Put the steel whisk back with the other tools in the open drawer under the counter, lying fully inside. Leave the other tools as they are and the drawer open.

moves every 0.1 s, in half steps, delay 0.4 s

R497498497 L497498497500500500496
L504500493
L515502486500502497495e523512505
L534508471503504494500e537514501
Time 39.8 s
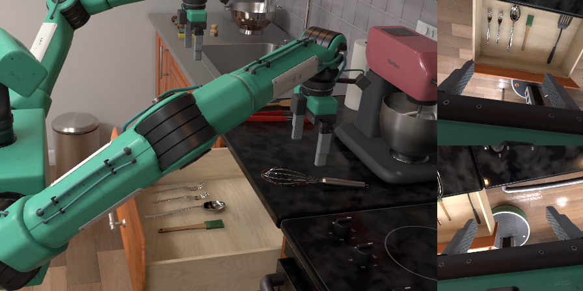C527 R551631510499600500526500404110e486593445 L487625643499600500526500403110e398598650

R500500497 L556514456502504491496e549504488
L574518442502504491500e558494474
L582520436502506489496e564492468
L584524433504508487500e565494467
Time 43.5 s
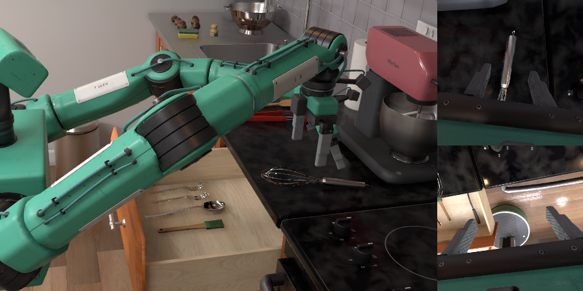C527 R551631509499600500526500404110e486593445 L585670571544590500500500400060e470624595

L497558503e510526504
L497550500500502500500
L497534500
L497522500
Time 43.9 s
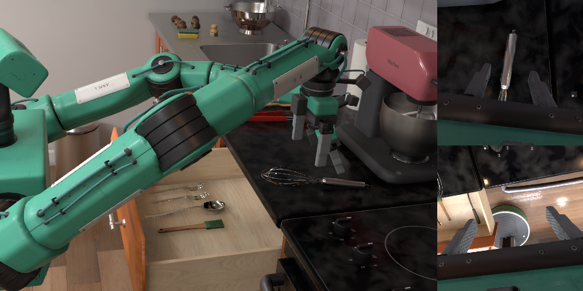C527 R551631509499600500526500404110e486593445 L586675571544590500500500400060e471626596

L497510500
hold
hold
L497496500500500500460
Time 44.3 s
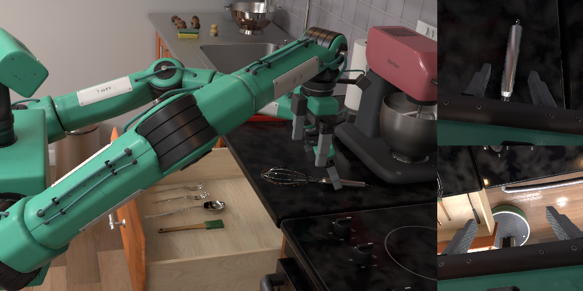C527 R551631509499600500526500404110e486593445 L586686571544590499499500400060e472630598

L497496500500500500460
L496498502500500500460
L496498502500500500474
L497498500
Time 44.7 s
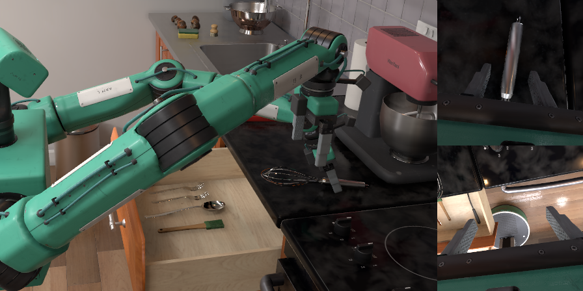C527 R551631509499600500526500404110e486593445 L586687571544590499499500400060e472631598

hold
L496496499
L496488499
L496474502
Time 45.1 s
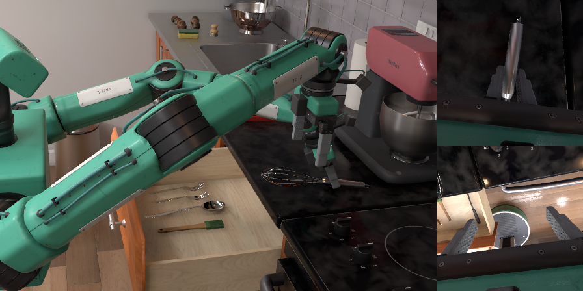C527 R551631509499600500526500404110e486593445 L586687572544590499499500400019e472631598

L496454502
L497442500
L496448499
L496464499
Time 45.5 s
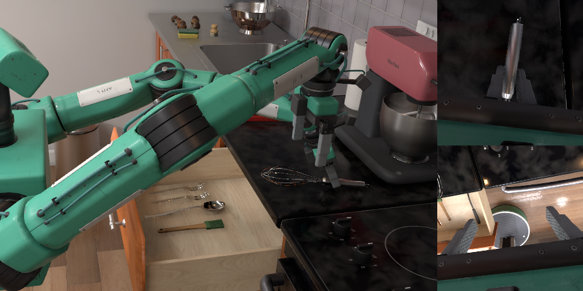C527 R551631509499600500526500404110e486593445 L586686571544590499499500400019e472630598

L496482502
hold
hold
hold
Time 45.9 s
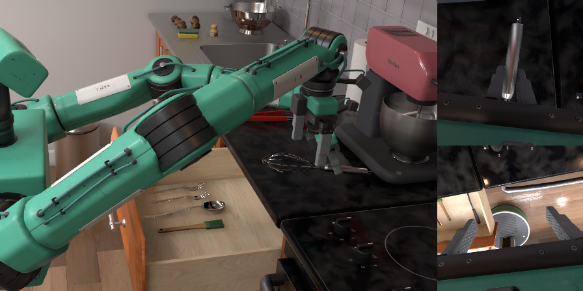C527 R551631509499600500526500404110e486593445 L586676571544590499499500400019e471627596

L484496499501502499500e495490506
L467496500501504499500e484474526
L439494499500508500500e469462555
L415494499499514501500e454456575
L397492498499518501500e443452581
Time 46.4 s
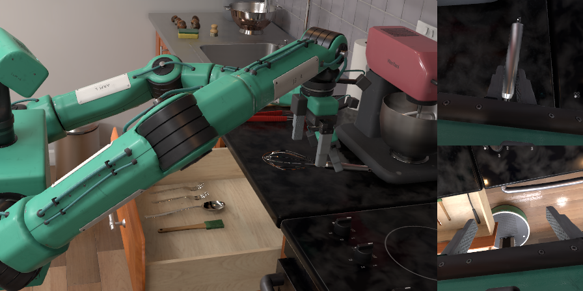C527 R551631509499600500526500404110e486593445 L586675571544590499499500400019e470625597

L389494497500518500500e437456578
L387494497500518500500e437464573
L387496497500518503500e438472568
L387496497500518503500e438478563
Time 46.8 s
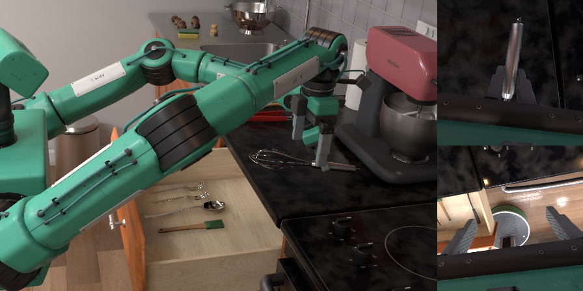C527 R551631509499600500526500404110e486593445 L572674571544590497492500400019e460614612

L387500497499518501500e438482560
L388504499500520500500e438488557
L388508501501520501500e439494555
L390520503500518503500e442504553
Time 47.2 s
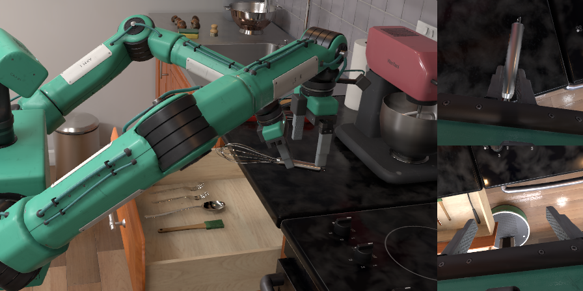C527 R551631509499600500526500404110e486593445 L549674571543590491479501402019e445606627

L393532505500518503500e445512552
L404550511501516501500e453520549
L419566515500512500500e467532546
L442584523499504501500e485556549
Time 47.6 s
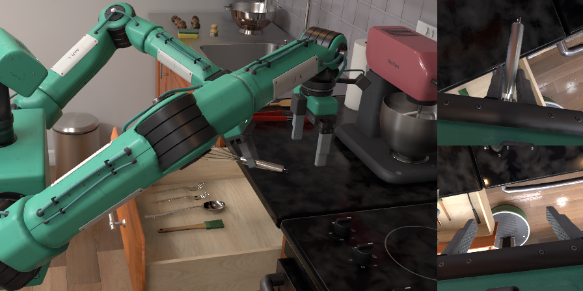C527 R551631510499600500526500404110e486593445 L528675571542589486467501406019e434604636

L463596532499496501500e501578547
L483602536501486501500e512580538
L499602537501480501500e520582529
L509600538500474500500e524580521
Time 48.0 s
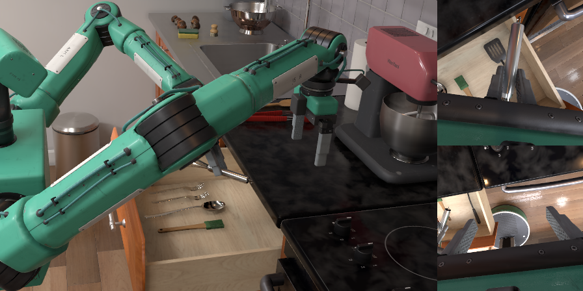C527 R551631510499600500526500404110e486593445 L508685573540590482457501410019e423608647

L513600542501470499500
L512594543501466499500
L512588540500464500500e523564505
L509580541500462500500e517576508
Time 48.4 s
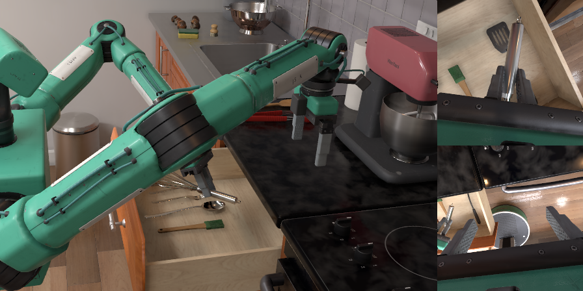C527 R551631510499600500526500404110e486593445 L504709581541590485467500406019e426628656

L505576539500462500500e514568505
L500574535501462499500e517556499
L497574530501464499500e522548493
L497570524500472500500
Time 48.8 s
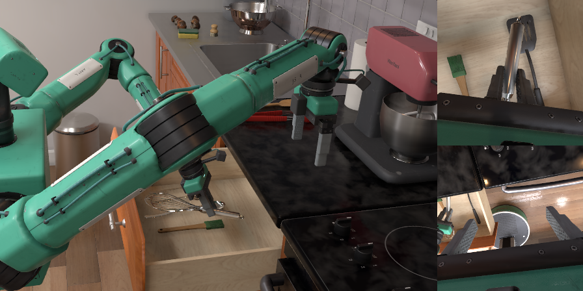C527 R551631510499600500526500404110e486593445 L507729590543590496491500400019e430642658

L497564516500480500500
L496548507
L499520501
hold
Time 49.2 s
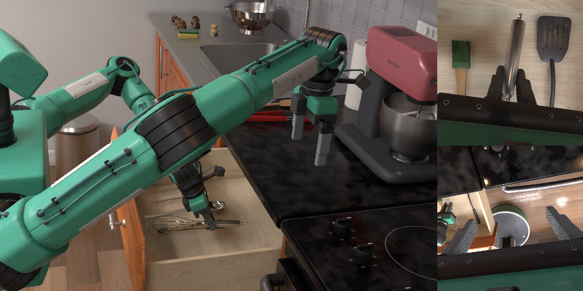C527 R551631510499600500526500404110e486593445 L507743597543590507516500401019e433650658

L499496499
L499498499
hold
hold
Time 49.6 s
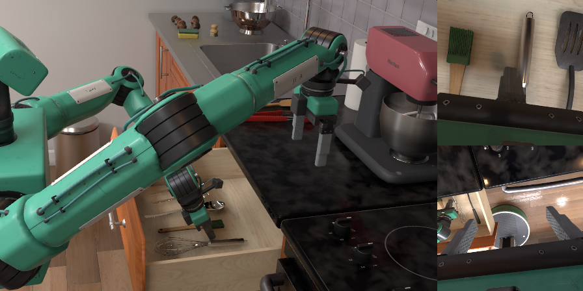C527 R551631510499600500526500404110e486593445 L507754599542590511525500403000e435657657

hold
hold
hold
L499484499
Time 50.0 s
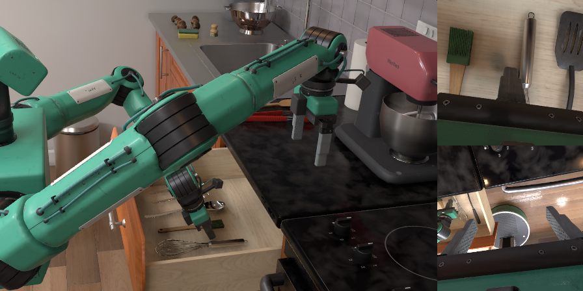C527 R551631510499600500526500404110e486593445 L507754599542590511524500403000e435657657

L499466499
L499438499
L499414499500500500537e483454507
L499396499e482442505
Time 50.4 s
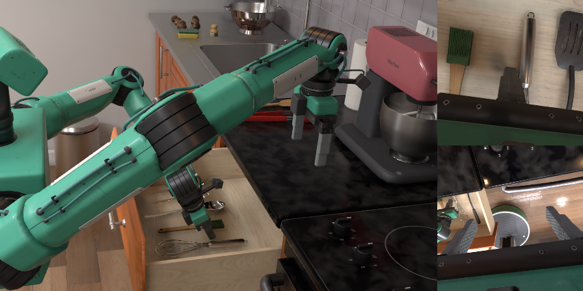C527 R551631510499600500526500404110e486593445 L507753599542590511524500403000e435657657

L499390499500500500540e479444505
L500388500500498500540e478446504
L499390499500500500540e477448501
L499388499500500500540e476448500
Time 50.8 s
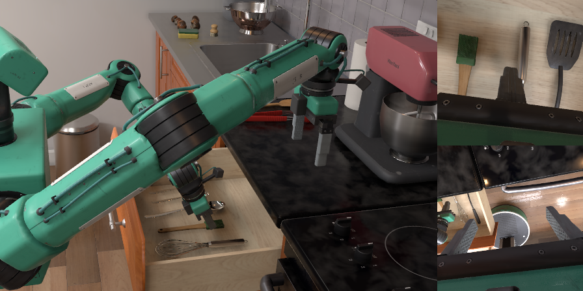C527 R551631510499600500526500404110e486593445 L507739599543590511524500403019e430648659

L499388499500500500522
L499394499
L499404499
L499430499e491470495
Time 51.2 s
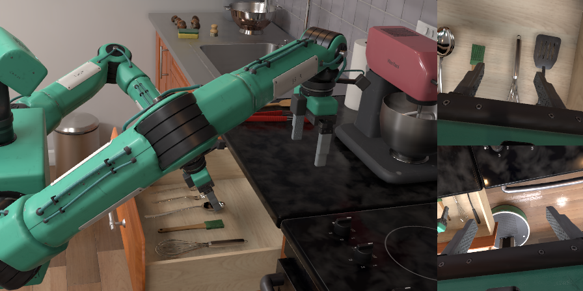C527 R551631510499600500526500404110e486593445 L507716599543590511524500403098e424636660

L499454499
L499478499
hold
hold
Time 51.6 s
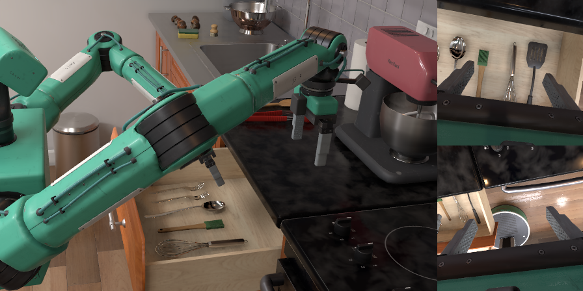C527 R551631510499600500526500404110e486593445 L507695599543590511524500403109e420629660

hold
hold
L500498497
L501498496
hold
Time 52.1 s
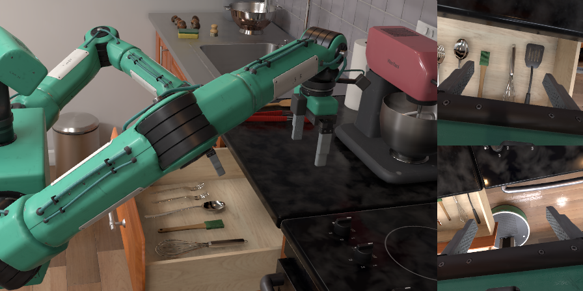C527 R551631510499600500526500404110e486593445 L507691599543590511524500403109e420627660

hold
hold
hold
hold
hold
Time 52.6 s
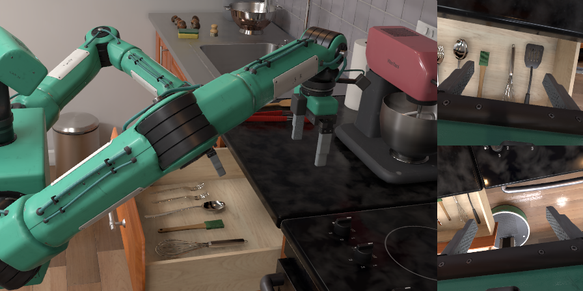C527 R551631510499600500526500404110e486593445 L507691599543590511524500403109e420627659

hold
hold
hold
hold
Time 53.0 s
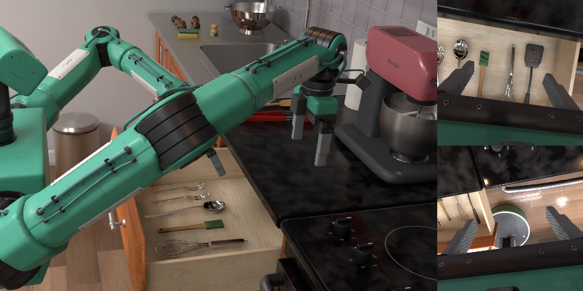C527 R551631510499600500526500404110e486593445 L507691599543590511524500403109e420627659

hold
hold
hold
hold
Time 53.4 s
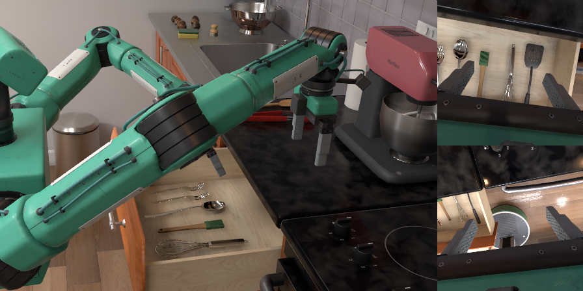C527 R551631510499600500526500404110e486593445 L507691599543590511524500403109e420627659

done
